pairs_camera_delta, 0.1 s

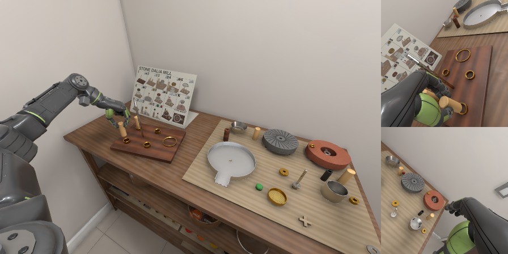R 480 32 301, 0 81 58, 37 -54 76, 96, tips 15 -12 123, 21 106 124, 4 106 125, -13 107 122, -28 104 102. L -311 -11 699, 0 82 57, -88 27 -39, 15, tips 15 -31 124, 24 -60 125, 6 -62 125, -10 -43 56, -22 -42 51. Base. Head 28 36. Camera 527, 0 -81 -58

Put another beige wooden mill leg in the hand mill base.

R: position x=+0 y=+0 z=+0 | L: position x=+0 y=+16 z=+11 rotation rx=+0.2 ry=+0.0 rz=+0.0 grip=-15 thumb thumb_x=+2 thumb_y=-22 thumb_z=-8 index index_x=-2 index_y=+11 index_z=-4 middle middle_x=+0 middle_y=+11 middle_z=-5 ring ring_x=+0 ring_y=+0 ring_z=+0 little little_x=+0 little_y=+0 little_z=+0 | base forward=+0 left=+0 turn_left=+0.0
